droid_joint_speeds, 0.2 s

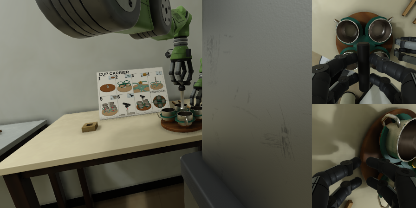R joints 10 20 18 57 143 146 -4, 516 -182 850, -23 39 -89, -45 77 46, 7, tips 19 -11 147, 18 11 147, -18 11 147, -18 -12 147. L joints -36 -3 86 24 128 137 -78, 456 -76 1000, 0 1 -100, 46 -89 -1, 13, tips 19 13 145, 18 -16 146, -18 -14 146, -18 15 146. Torso joints 761. Base. Camera -164 175 1080, 95 -19 -26, -22 -97 -8

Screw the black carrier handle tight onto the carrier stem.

[0.00, -0.01, 0.02, 0.00, -0.02, 0.03, -0.02, 0.95, 0.000, 0.000, 0.000, 0.000, 0.000, 0.000, 0.000, 0.000, 0.000, 0.000, 0.000, 0.000, 0.01, -0.03, 0.13, -0.13, 0.10, -0.10, -2.04, 1.00, 0.000, 0.000, 0.000, 0.000, 0.000, 0.000, 0.000, 0.000, 0.000, 0.000, 0.000, 0.000, -0.006, 0.000, 0.000, 0.00]
